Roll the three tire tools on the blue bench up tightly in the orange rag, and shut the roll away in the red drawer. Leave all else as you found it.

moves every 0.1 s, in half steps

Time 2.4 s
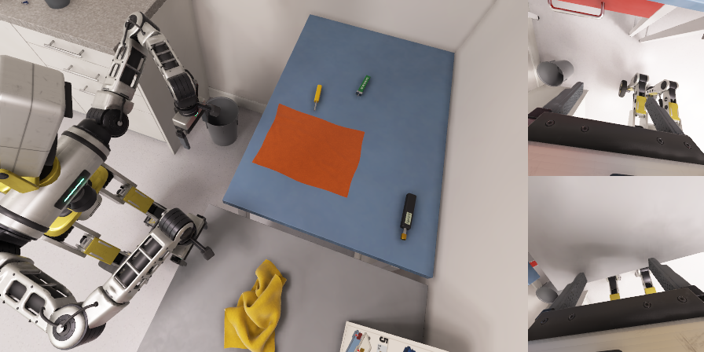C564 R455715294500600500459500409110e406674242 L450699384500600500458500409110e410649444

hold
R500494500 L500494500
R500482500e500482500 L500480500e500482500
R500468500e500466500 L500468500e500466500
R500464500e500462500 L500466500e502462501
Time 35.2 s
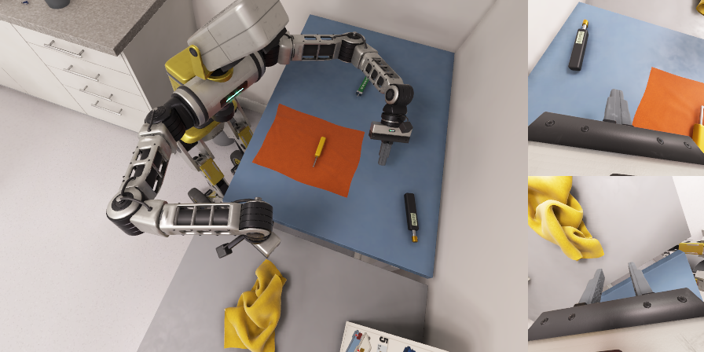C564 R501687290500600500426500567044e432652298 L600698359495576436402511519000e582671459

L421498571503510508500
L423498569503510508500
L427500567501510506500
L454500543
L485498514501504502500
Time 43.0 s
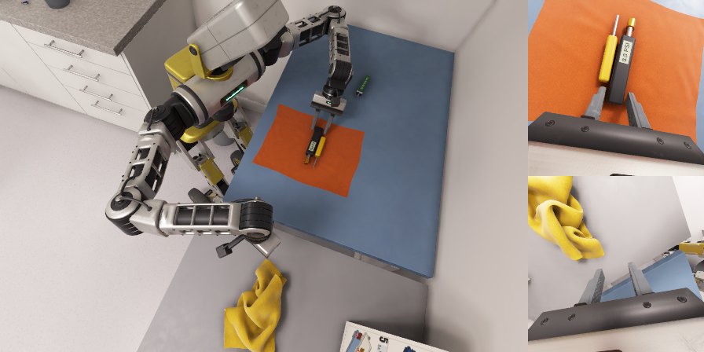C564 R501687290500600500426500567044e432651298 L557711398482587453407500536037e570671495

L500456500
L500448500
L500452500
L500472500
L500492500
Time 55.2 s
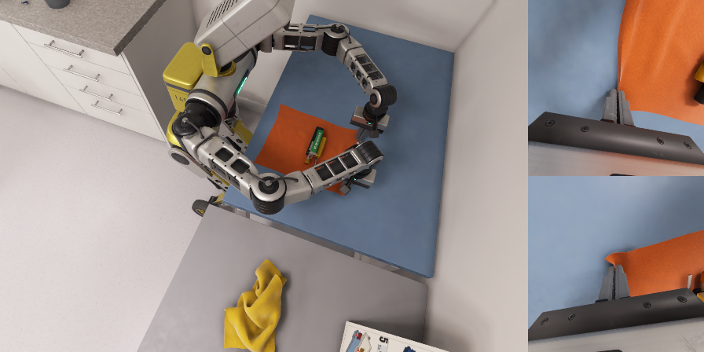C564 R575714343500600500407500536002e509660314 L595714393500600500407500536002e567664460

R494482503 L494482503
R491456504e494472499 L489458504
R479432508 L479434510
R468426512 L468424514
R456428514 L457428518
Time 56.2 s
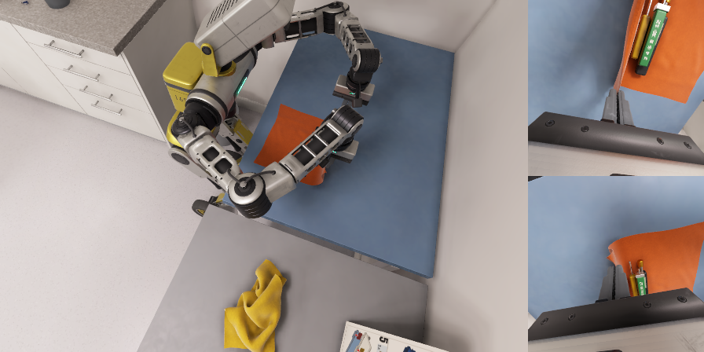C564 R555689351501600500407501536002e497647307 L574690402501600499407501537002e565652473

R420514529 L420514531e491478540
R426528528 L426530530e496500533
R441542523 L440542526e501516524
R454548517 L455546519e501516516
R465548511 L468548514
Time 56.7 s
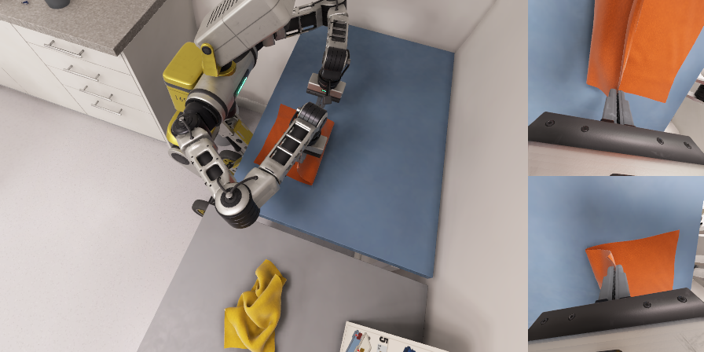C564 R534697359500600500407500536002e490650302 L554697410500600499407501537002e564652481

R477550508 L479550510
R491554504e499516494 L491554506
R500554498 L500554500
R509548494 L509548496
R515542493 L517542495
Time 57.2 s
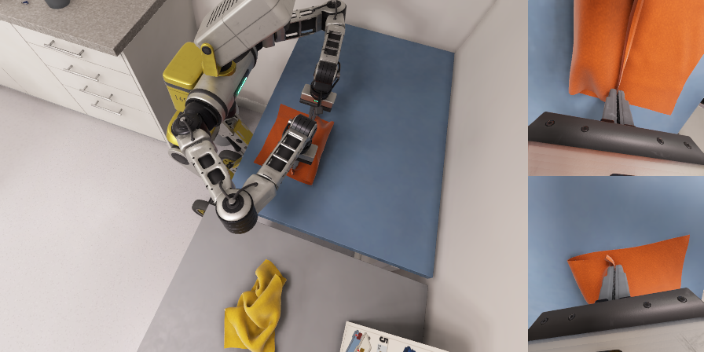C564 R532710359500600500407500536002e490655300 L552710411500600500407500536002e565658482

R511526496 L513526495
R506510497500500500515 L506510499500500500514
R502502498500500500514
hold
hold
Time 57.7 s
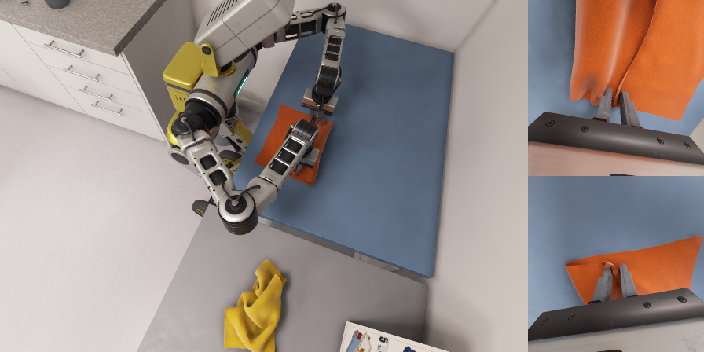C564 R533713359500600500407500536016e491657300 L554714410500600500407500537016e566660482

R500498500 L500498500
R500486500 L500486500
R500470500 L500470500
R500452500 L500452500
R500442500 L500440498
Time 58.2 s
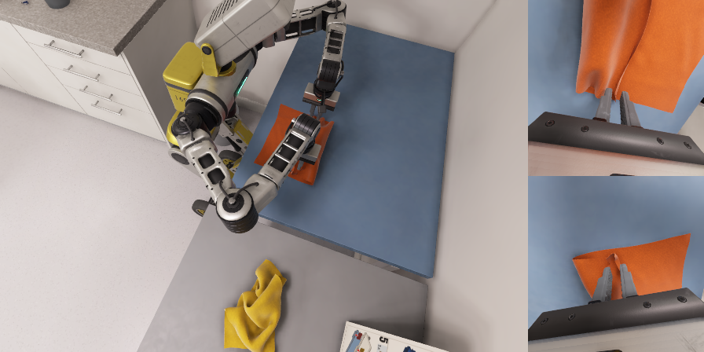C564 R533707359500600500407500536016e490654301 L554707410500600499407500537016e565657482

R500448500 L500448500
R500462500 L500462500
R500480502 L500480500
hold
hold
hold
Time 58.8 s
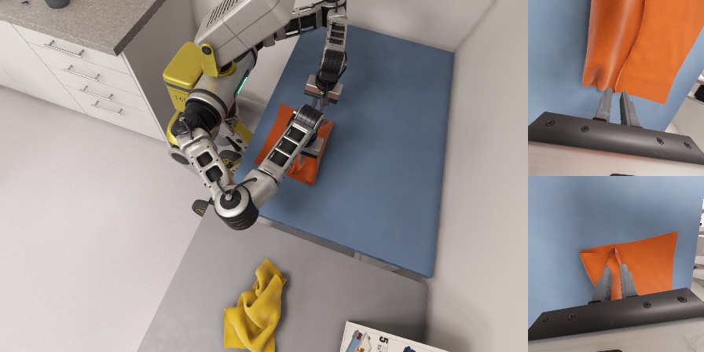C564 R533698359500600500407500536016e490650301 L554698410500600500407500537016e565653481

B499500503
B494500514
R500500500 B488500529
B483499543
B478499554
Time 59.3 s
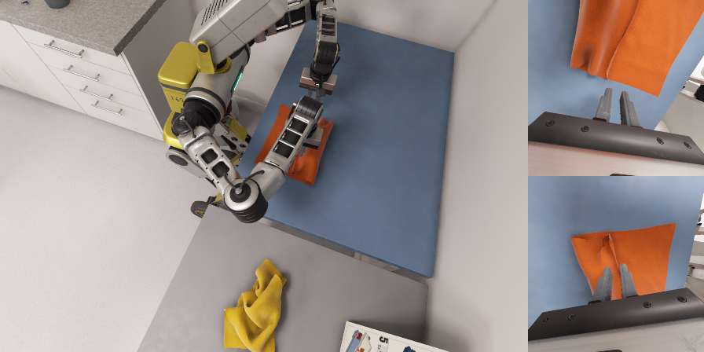C564 R534699366500600500404500528016e495650305 L550699419500600500404500529016e555653491

R500500502 L500500502 B474499563
B472498569
B472498571
R502500498 B473498569
B474498564
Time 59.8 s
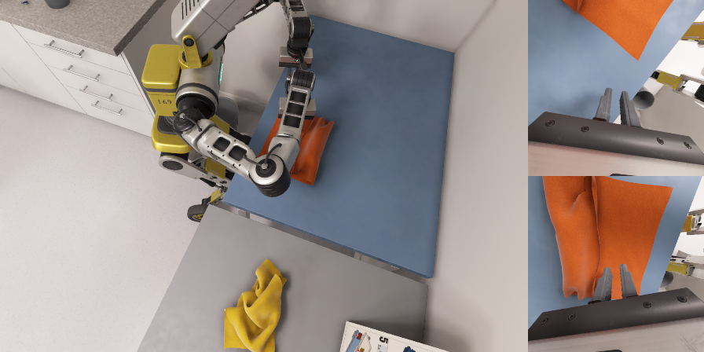C564 R530698393500600500400500500016e509650322 L531699448500600499400500501016e519653516

R500500500 B477499556
B482499545
B488500531
R501502498 B494500516
R501500496 L501500496 B497500501
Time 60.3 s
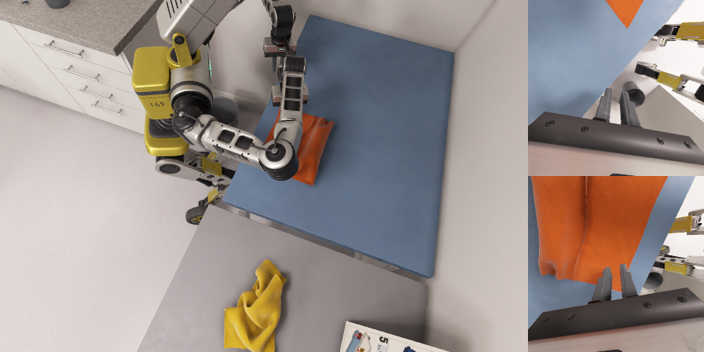C564 R526698403500600500401500488016e515650332 L519699458500600499401500488016e496653526

B495500486
B489500470
R498500499 B482501456
B477501445
R498500500500502500500 L500500498 B473501437
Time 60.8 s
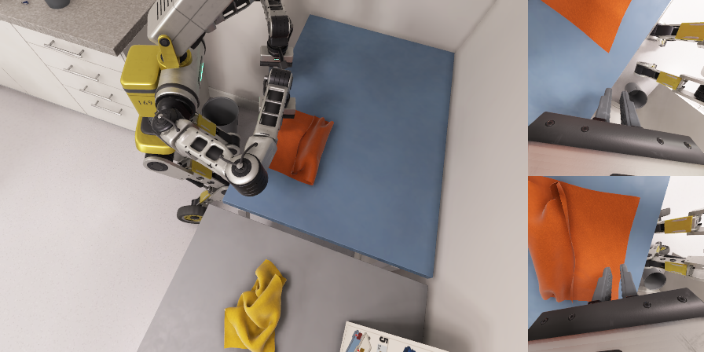C564 R513699389500600500400500503016e495650322 L515699444500600499400500504016e501653516

R498500498 L500500498e498492498 B471502431
B471502429
B473502432
B475501438
B478501447
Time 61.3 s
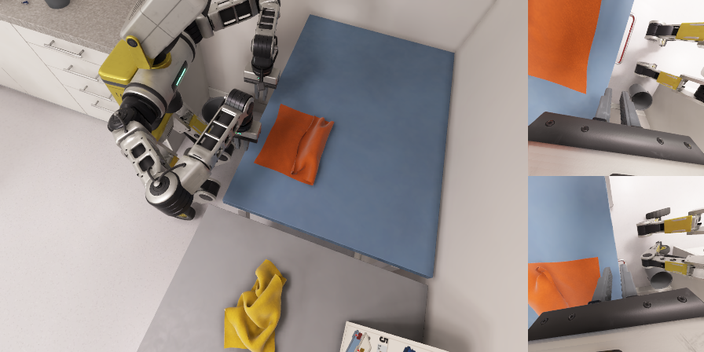C564 R486699369500600500404500529016e451651309 L502699422500600500404500529016e507652495

B483501458
R502500502 B489501472
L502502502 B495500487
R502500502 L503500504
hold
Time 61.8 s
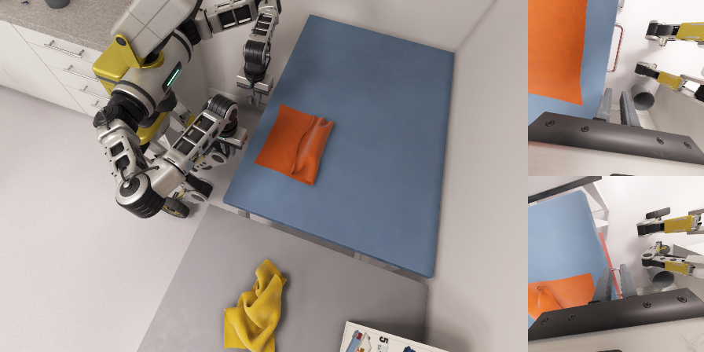C564 R478698366500600500407500536016e436651308 L498699417500600500407500536016e508652488

L500500500
hold
hold
hold
R525506506500500500506 L521506506500500500506
R555514513500500500515 L547514514500500500515
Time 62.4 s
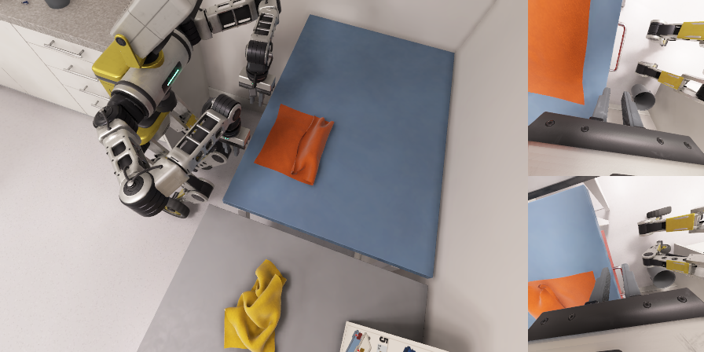C564 R482699366500600500407500536031e437651309 L501699418500600500407500536030e508653489

R579522521 L573522524
R592524524500500500505 L584524528500502500505
R583522522 L575522523
R564516515500502498500 L556516517
R536508506 L530508509
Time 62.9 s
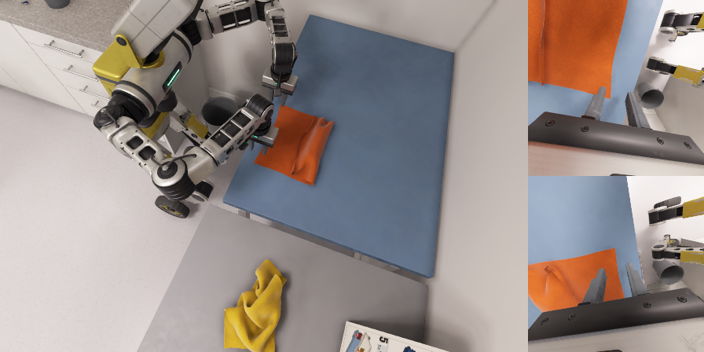C564 R503705372499600500407499537036e452654320 L520705424499600500407499536036e508658495

R511502502500500498500
hold
R500500500
R500502500 L502502500
R500516500 L506514497
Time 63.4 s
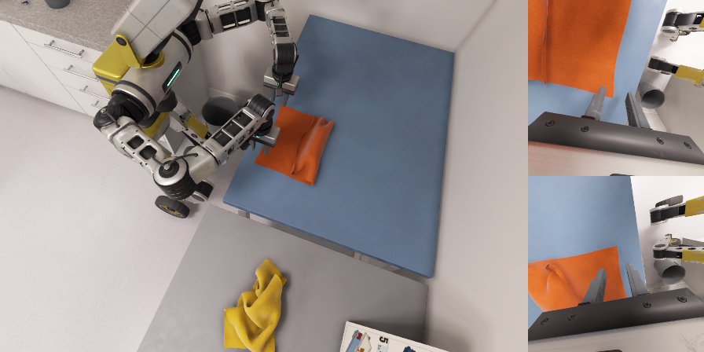C564 R503705372500600500407500536036e453654320 L521705424500600500407500536036e508659495

R498530500 L509528494
R496536501 L513534494
R496534501 L511534496e502508498
R498528500 L506530499
R500522500 L504524499
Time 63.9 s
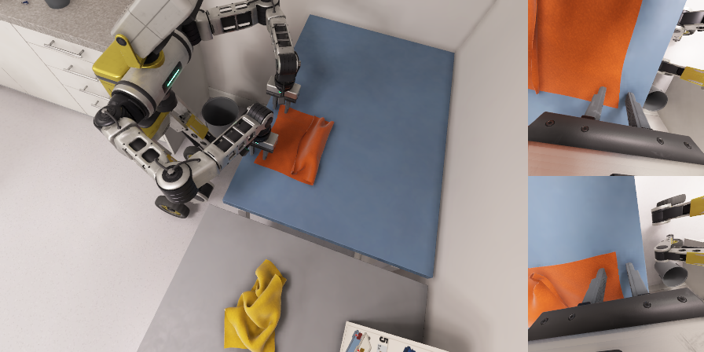C564 R503714372500600500407500536036e453658320 L523714423499600500407500537036e509662494

R508512499 L508514497
R515504495500500500464 L513506494500500500464
R517506493 L517504493
R511506494 L511504496
R506506497
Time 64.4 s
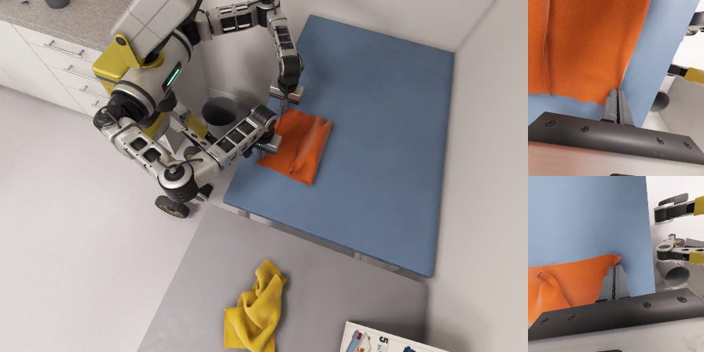C564 R505714371500600500407500536002e454659320 L526714422500600499407500537002e509662492

L504504499
hold
hold
R492488501 L492488503
R485470505 L485470505
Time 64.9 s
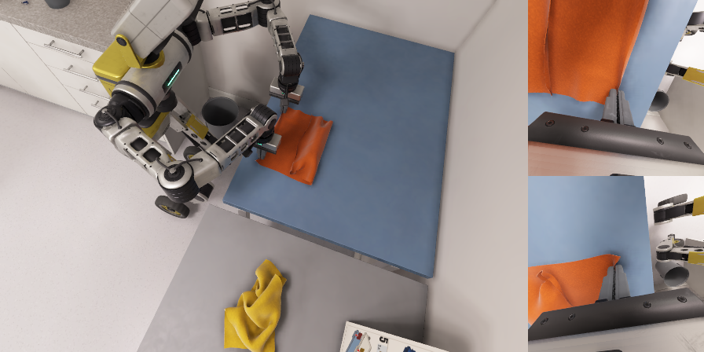C564 R505713371500600500407500536002e454658320 L525713422500600500407500537002e509662492

R483454507e494470501 L483454505
R489446504 L489448504
R508436497 L508438499
R528428487 L528428489
R544428482498500500500 L544428484500500498500
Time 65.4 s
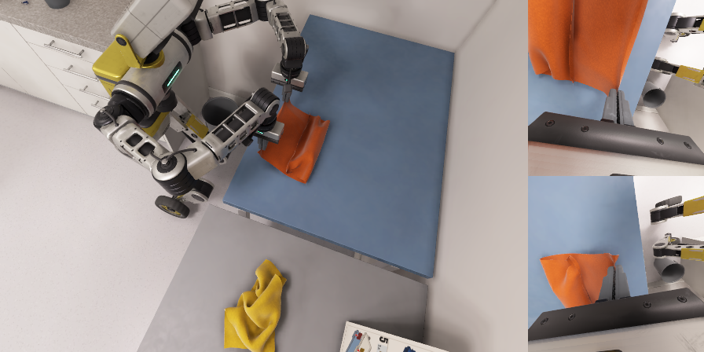C564 R507696370500600500407500537002e453650322 L527696421500600499407500537002e508656491

R553432478497500496500 L553436480499500494500e499464462
R563442475497500492500 L563444477499500492500e499466458
R570452469496500491500 L570452473498500490500e499476451
R578464468496500489500 L576466472496500489500e499482451
R583476467494500489500 L580478470496500487500
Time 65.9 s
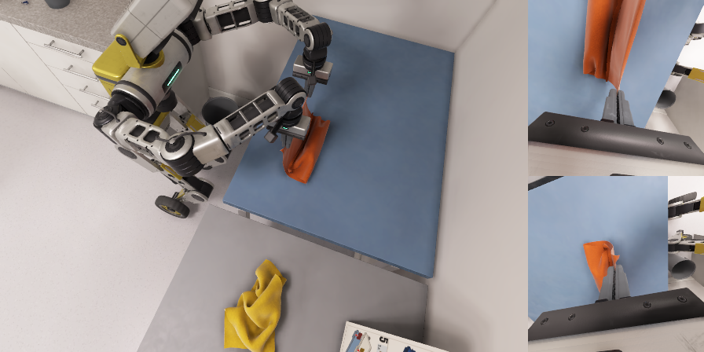C564 R523683364506600498407506536002e458644332 L544683415506600497407506536002e508648478

R585492465494500489500 L584490469496500487500
R585508465494500487500 L584506469496500489500
R583524465494500487500 L582524467496500489500
R578536468496500489500 L576536470496500487500
R564546474496500489500 L565544476496500489500
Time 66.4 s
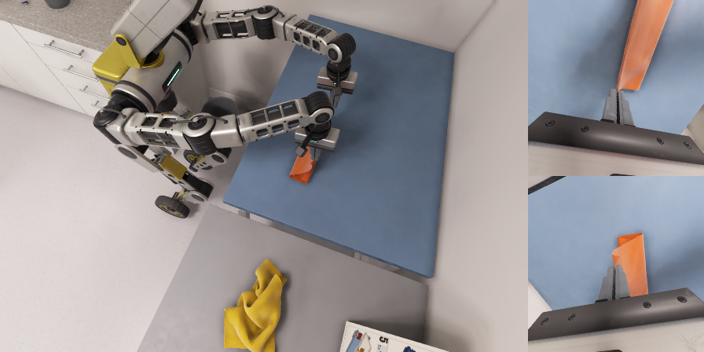C564 R547687354517598494408518536002e467648349 L567687406517598493409518536002e508650460

R551548481494500491500 L552548483496500491500
R540548483495500493500 L540548485498498490500
R528550489497500492500 L531548490499498492500
R519552491497500494500 L521548492
R515552491e503532508 L515550493
